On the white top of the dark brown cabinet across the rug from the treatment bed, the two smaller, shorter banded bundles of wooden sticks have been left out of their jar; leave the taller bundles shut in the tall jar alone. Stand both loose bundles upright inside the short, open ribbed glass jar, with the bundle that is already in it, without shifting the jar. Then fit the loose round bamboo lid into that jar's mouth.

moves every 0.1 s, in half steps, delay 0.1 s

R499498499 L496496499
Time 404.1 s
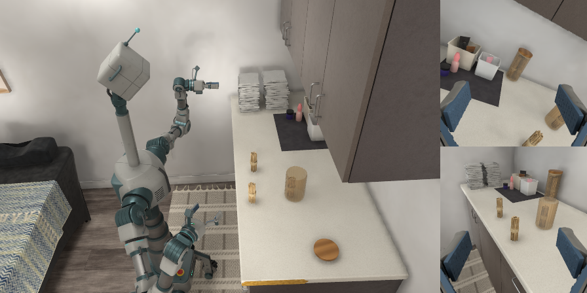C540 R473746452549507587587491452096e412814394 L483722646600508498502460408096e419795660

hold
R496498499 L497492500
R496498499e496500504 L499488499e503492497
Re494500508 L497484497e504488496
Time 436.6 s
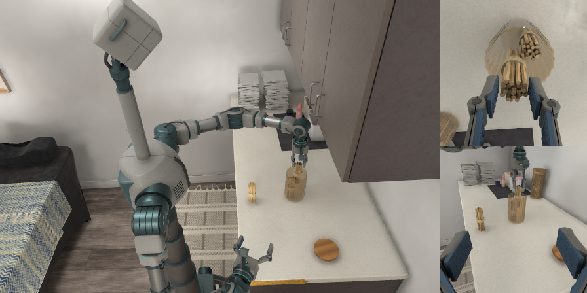C540 R516746413538507592592491462096e432793374 L576775537502600500401502516036e501725570

L490540504
L494534506
L497528506
L499526504
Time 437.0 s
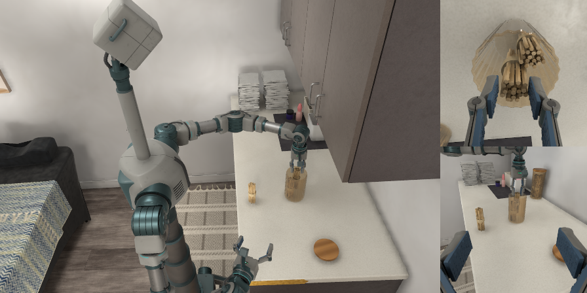C540 R516746413538507592592491462096e432793374 L575784538500600500401500516036e501729570

L497524506500500500510
L496514504
hold
hold
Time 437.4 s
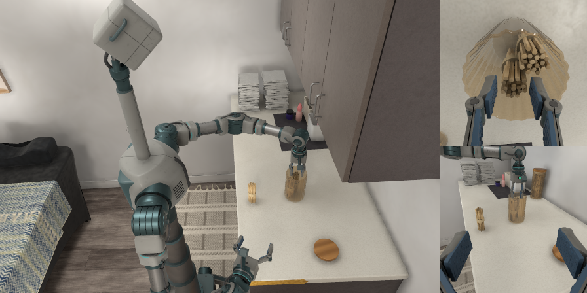C540 R516746413538507592592491462096e432793374 L575790538500600500401500516045e500731569

L497492500
L497474500
L497454497
L496442496
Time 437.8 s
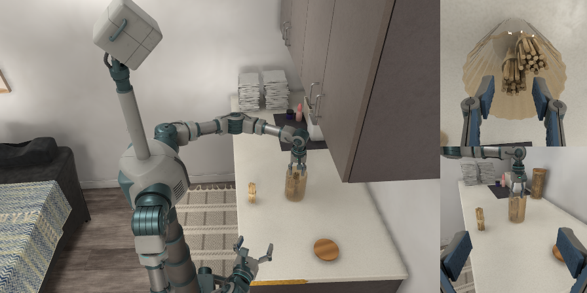C540 R516746413538507592592491462096e432793374 L575788538500600500401500516046e500731570

L494440497499498501505
L496454499489492500500
L496470499479486498511
L494482500473482498500
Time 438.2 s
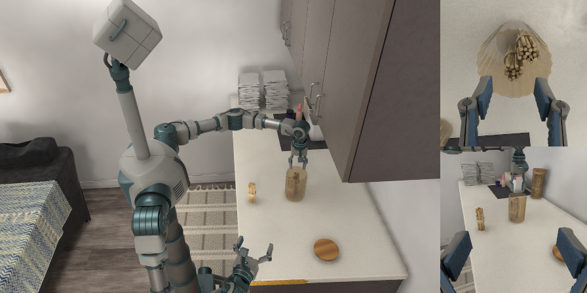C540 R516746413538507592592491462096e432793374 L574776537500600496401501513051e500726571

L494482500470480498506
L494484500469480499500
L494484500469480499506
L496484499469480497500
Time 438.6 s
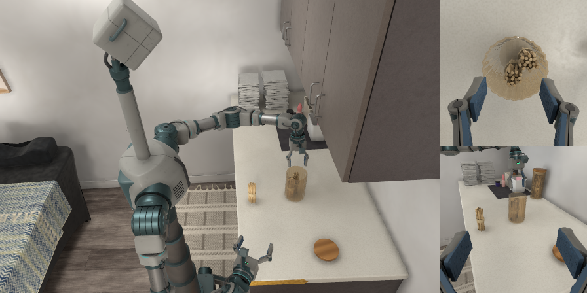C540 R516746413538507592592491462096e432793374 L574773537503597476400503499064e497728577

L496482499469480497507
L494482500469480499500
L494482500470480498504
L496484499475484497500
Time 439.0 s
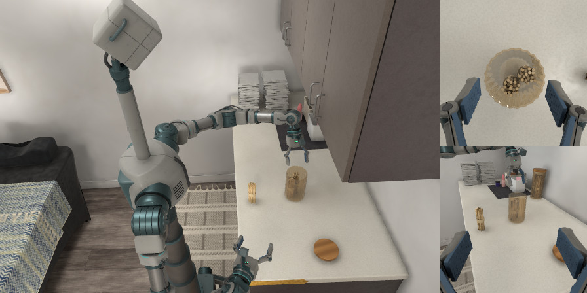C540 R516746413538507592592491462096e432793374 L574770536510589456402502482077e492732583

L494488500480488500500
hold
L497496500497498500500
L499496499
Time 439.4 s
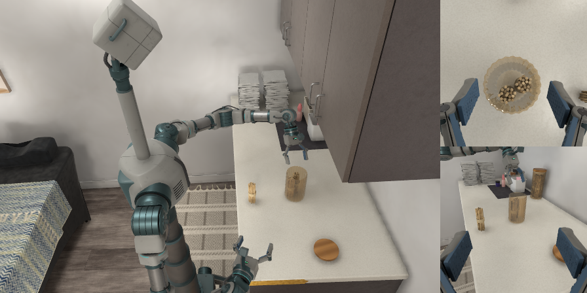C540 R516746413538507592592491462096e432793374 L573768536515582445404500473081e488734587

hold
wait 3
L497496497
hold
hold
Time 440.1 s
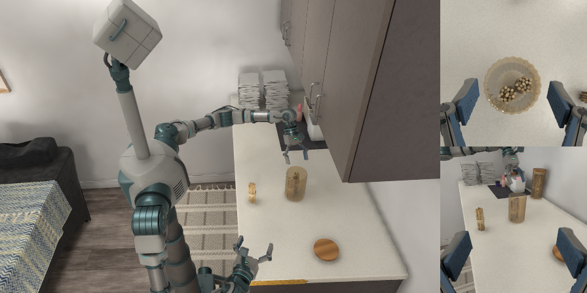C540 R516746413538507592592491462096e432793374 L573768536515582445404500473081e488734587

hold
L475502497500492500500
L449506494500482500500
L428510492500472500500
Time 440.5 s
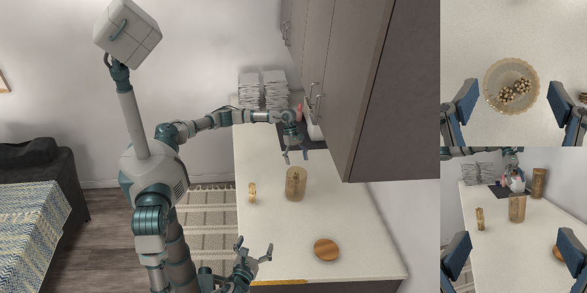C540 R516746413538507592592491462096e432793374 L572768536516582446404500471081e487735589

L415512490500468500497
L411514489499466501500
L413514487499466501500
L413514484499466501500
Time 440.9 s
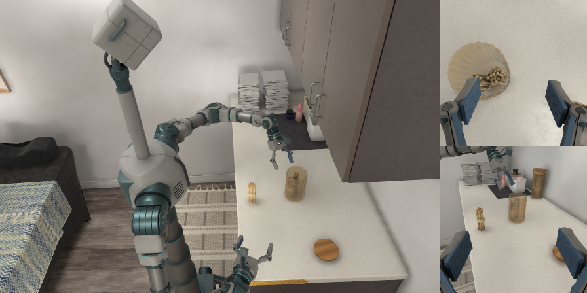C540 R515746413538507592592491462096e432793374 L555771533529583451414500450078e472736602

L413516484499468501500
L413516487499468501500
L413514487500466503497
L413514487500466503497
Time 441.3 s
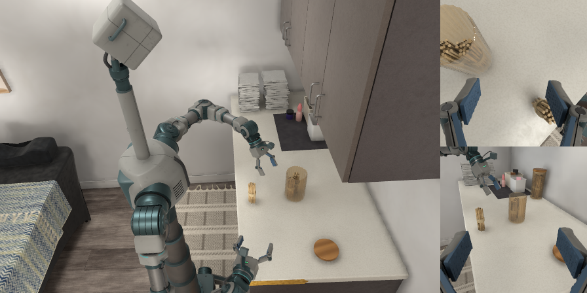C540 R516746413538507592592491462096e432793374 L537775531540583460429500430078e459734609

L417514486501468501500
L431512489501474501500
L448508492499480501500
L470504495499488501500
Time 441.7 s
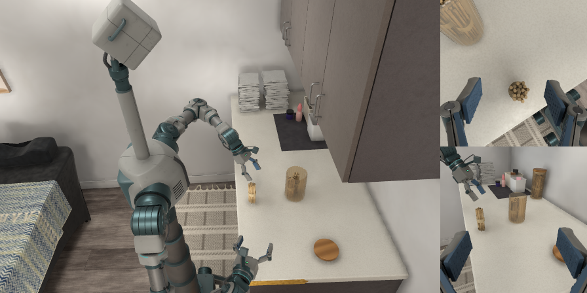C540 R516746413538507592592491462096e432793374 L520778528548583471447501415074e453734612

hold
hold
hold
hold
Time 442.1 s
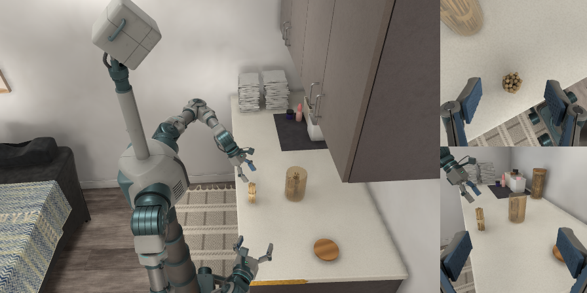C540 R516746413538507592592491462096e432793374 L516779527549583473452500412074e452735612

hold
L497502500506502509500
L500508500510500516496e534504486
L504514499512500521500
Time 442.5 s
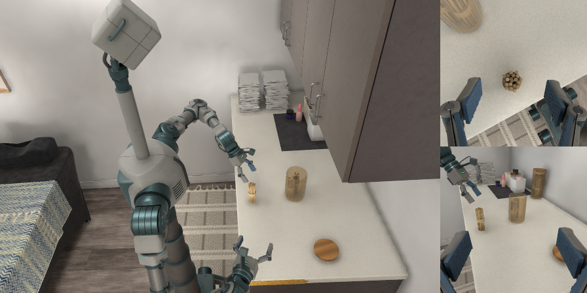C540 R515746414538507592592491462096e432793374 L516780527545586475451500413074e453735612

L504516499515500527494
L501516499517500529500
L501516499517500529497
L500516500517500529500
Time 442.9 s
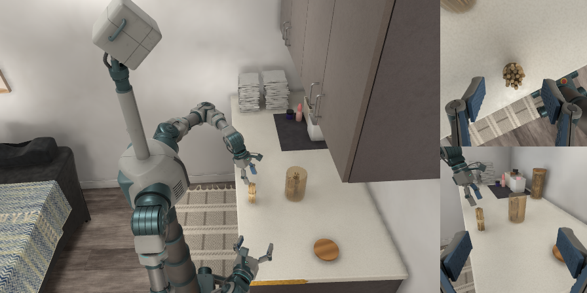C540 R516746414538507592592491462096e432793374 L517784527527595485451500413065e463737606

L499518499517500529496
L500518497517500526500
L499522499514500523494
L499526501510500516500
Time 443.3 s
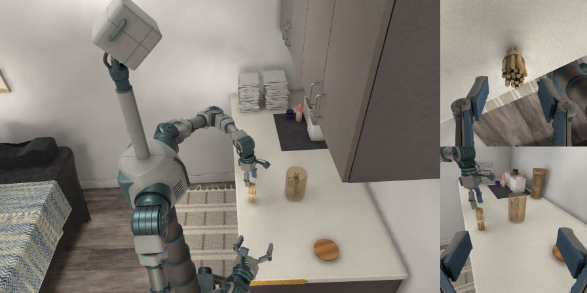C540 R516746413538507592592491462096e432793374 L518788527507600496451500413058e474740599

L499526501507500510500
L497516500
hold
hold
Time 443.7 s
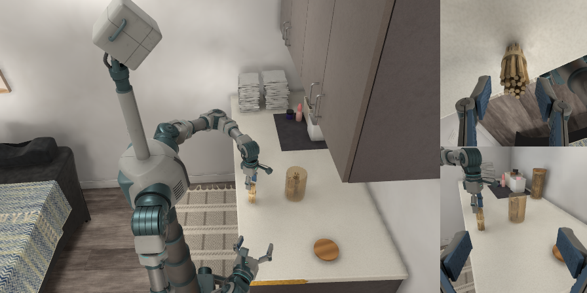C540 R516746413538507592592491462096e432793374 L518793527500600500451500413054e477742596

L499496501500500500500
hold
L497496500500500500470
hold
hold
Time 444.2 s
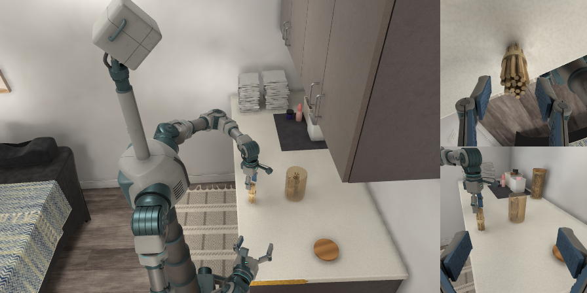C540 R516746413538507592592491462096e432793374 L518793527500600500451500413053e477742596

hold
L499494501
L499474501500502500500
L501448501500504500500
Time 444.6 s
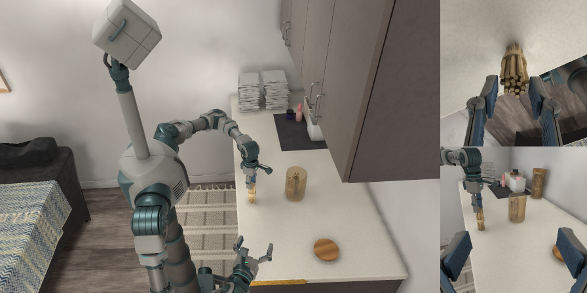C540 R516746413538507592592491462096e432793374 L518793527500600500451500413037e477742596

L511422503500506500500
L525408503500510500500
L542406504500512500500
L554412504500510500500e533446482
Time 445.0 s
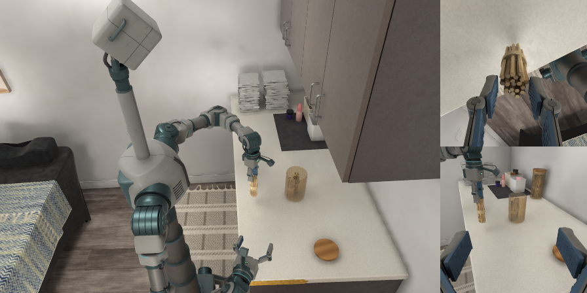C540 R516746413538507592592491462096e432793374 L521778528500600500447500415037e480736595

L558414505500510500500e534434478
L561418505501512499500e530426479
L568424507500512497500e529432475
L575434508500512494500e526442469
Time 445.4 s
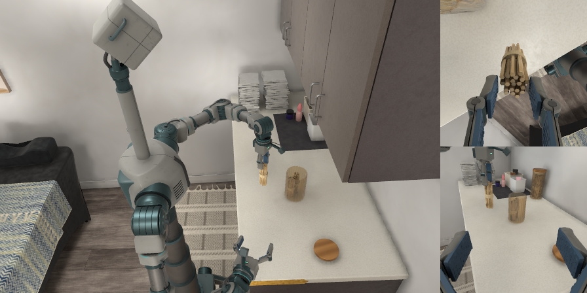C540 R516746413538507592592491462096e432793374 L534760528500600500440500420037e487723591

L586452508502512490500e529458464
L596472510503512486500e529478461
L599488510503512483500e529492458
Re503500497 L596498510502512482500e526498461
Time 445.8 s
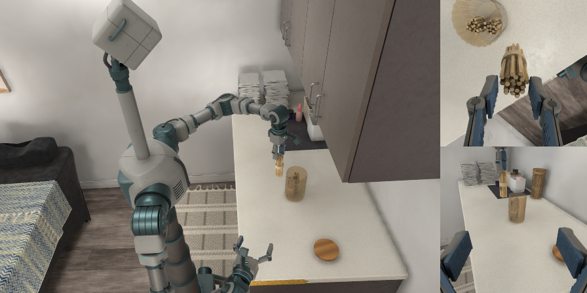C540 R516746413538507592592491462096e432793374 L553750530504600500433503426037e493713583

L578502508502510484500
L555500508502508487500
L525502506500504492500
L506498503
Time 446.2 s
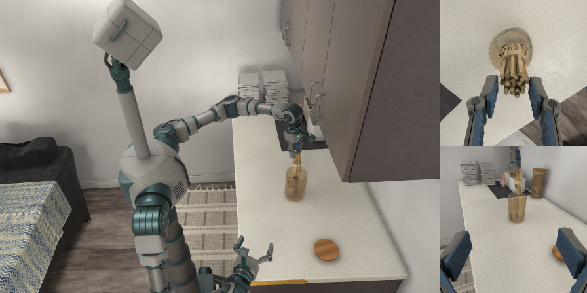C540 R516746413538507592592491462096e432793374 L569750532513599500428510431037e498712576

hold
hold
hold
hold
L499504499
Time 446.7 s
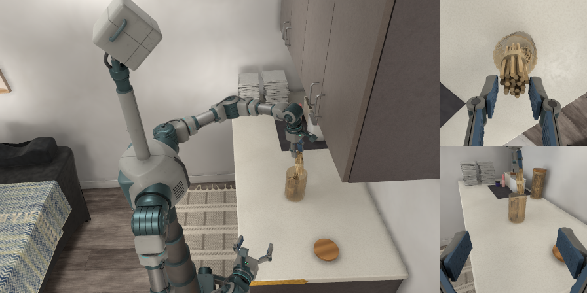C540 R516746413538507592592491462096e432793374 L571750532516599500428512432037e498713576

L499510496
L499518496
L501524499
L503528497
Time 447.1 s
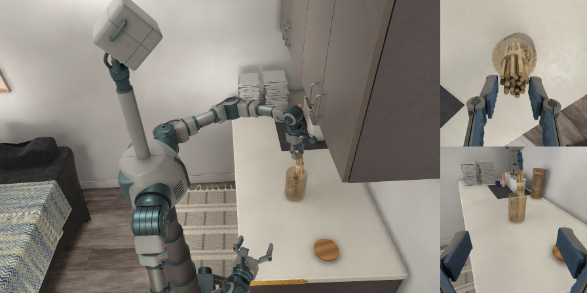C540 R516746413538507592592491462096e432793374 L572753531516599500428512431037e498714576

L507530496500500503500
L509532497500500506500
L508532500500500508500
L506518500500500506500
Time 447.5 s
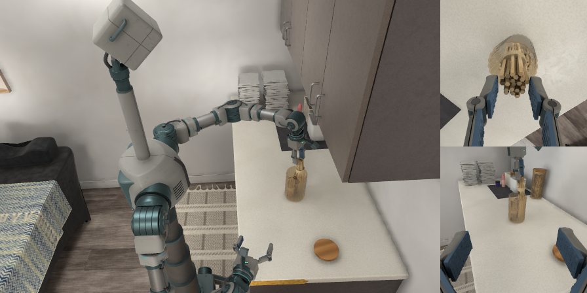C540 R516746413538507592592491462096e432793374 L573759530514599500428510431037e500717573

hold
L496496501
hold
L497500503
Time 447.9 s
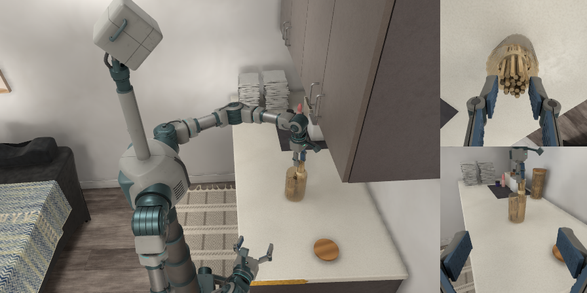C540 R516746413538507592592491462096e432793374 L575763530510599500428508431037e501718571

L501520504499500504500
L506542506498500510500
L507556504500500511500
L507560504500500511500
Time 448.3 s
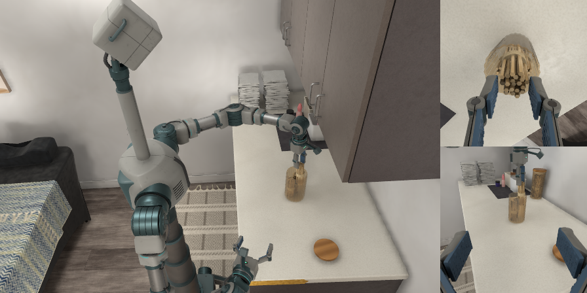C540 R516746413538507592592491462096e432793374 L575767531507600500427505431037e502720570

L504558501500500508500
L500552503501500504500
L497544503
L497538503
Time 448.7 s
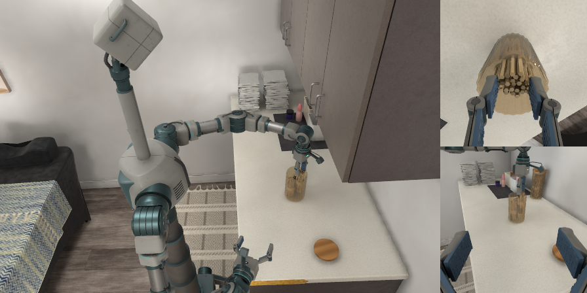C540 R516746413538507592592491462096e432793374 L577781531500600500427500431037e503725564

L499534501
L499530501500500500510
L497516500500500500508
hold
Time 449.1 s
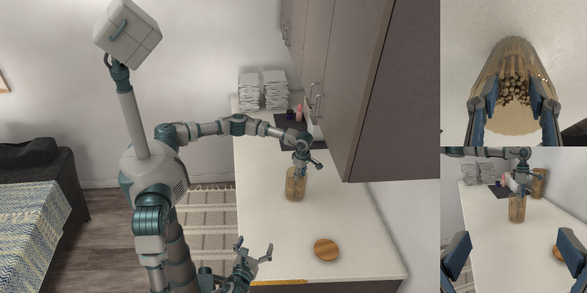C540 R516746413538507592592491462096e432793374 L577789531500600500427500431038e504729563

hold
L496492501
L496474501
R500498503 L497454503
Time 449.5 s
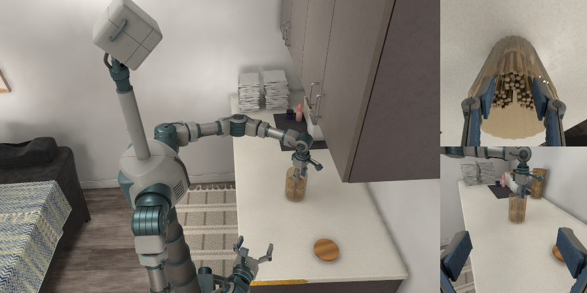C540 R516746413538507592592491462096e432793374 L577789531500600500427500431045e503730563

R520504509494500503500 L496442501
R544510516489500505494 L494438500499500499500
R567516524481500510500 L493434493496500493500
R586522528479502512493 L493434476492502489506
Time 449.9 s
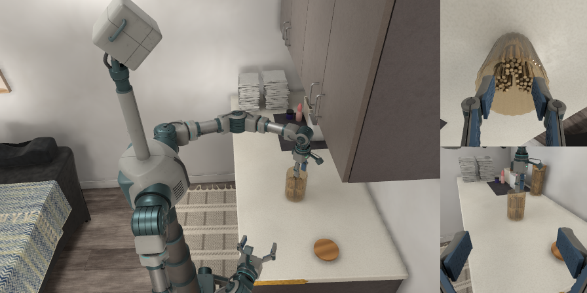C540 R520748415538511592592491463094e436791372 L577779531500600500427500431045e503725565

R593524530476502512500 L501458441485506484500
R590524530474502514496e593462496 L510484410476508481507
R591524528474502514500e595460509 L512496394471510481500
R593524530474502514497e595458514 L512496391469510480504
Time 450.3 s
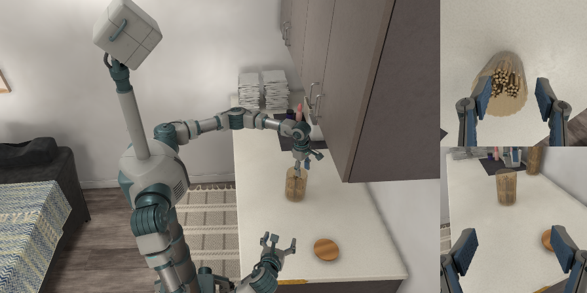C540 R540753421536530588593494464082e454784368 L577770519512599489425501434056e503723566

R593524530473504512500e593454521 L513496393471510478500
R591524531474504511496e591452528 L513496396469510477504
R591522531474502511500e591448537 L513494393468510478500
R589522531474502514497e590444547 L512496394469508480504
